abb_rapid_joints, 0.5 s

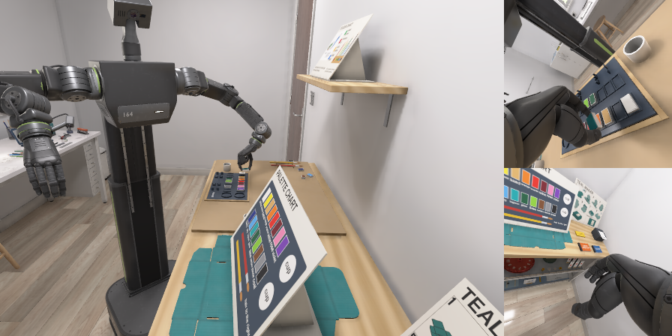R joints 119 85 -124 125 63 -57 47, 462 -339 278, 0 0 -100, 100 2 0, 47, tips 13 9 104, 18 69 105, 3 69 105, -11 69 102, -23 71 92. L joints -63 62 33 105 108 -73 -136, 211 421 75, 23 -10 -97, 41 91 1, 16, tips 13 -19 104, 12 -56 106, 6 -38 53, -8 -35 47, -18 -35 43. Torso joints 865. Base. Camera 1198 -380 563, -71 61 -36, 64 77 3
T_ROB_R: MoveAbsJ [119.2,85.1,-124.4,124.9,62.6,-56.7,47.3], vmax, fine, tool0;
T_ROB_R: g_MoveTo 46.6;
T_ROB_R: Set_thumb [12.6,9.4,104.5];
T_ROB_R: Set_index [17.7,68.7,105.2];
T_ROB_R: Set_middle [3.5,68.6,105.2];
T_ROB_R: Set_ring [-10.5,68.9,102.1];
T_ROB_R: Set_little [-23.0,70.8,91.5];
T_ROB_L: MoveAbsJ [-62.8,62.4,32.6,104.6,108.4,-72.9,-136.2], vmax, fine, tool0;
T_ROB_L: g_MoveTo 15.5;
T_ROB_L: Set_thumb [12.9,-18.8,104.3];
T_ROB_L: Set_index [12.3,-56.2,105.5];
T_ROB_L: Set_middle [5.8,-37.7,52.7];
T_ROB_L: Set_ring [-8.0,-35.4,47.5];
T_ROB_L: Set_little [-18.2,-35.1,42.7];
Set_torso [864.6];
Set_base [0.0,0.0,0.0];

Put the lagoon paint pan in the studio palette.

T_ROB_R: MoveAbsJ [119.1,85.1,-124.5,124.9,62.5,-56.6,47.3], vmax, fine, tool0;
T_ROB_R: g_MoveTo 46.5;
T_ROB_R: Set_thumb [12.5,9.7,104.5];
T_ROB_R: Set_middle [3.5,68.7,105.2];
T_ROB_R: Set_ring [-10.5,69.4,101.7];
T_ROB_R: Set_little [-22.7,70.3,91.4];
T_ROB_L: MoveAbsJ [-63.9,62.9,21.9,112.9,99.1,-69.6,-142.0], vmax, fine, tool0;
T_ROB_L: g_MoveTo 0.3;
T_ROB_L: Set_thumb [13.7,-32.7,101.0];
T_ROB_L: Set_index [14.3,-42.1,101.5];
T_ROB_L: Set_middle [5.8,-37.9,53.3];
T_ROB_L: Set_ring [-8.1,-35.0,47.7];
T_ROB_L: Set_little [-17.7,-34.4,43.2];
Set_base [0.1,-0.1,0.0];
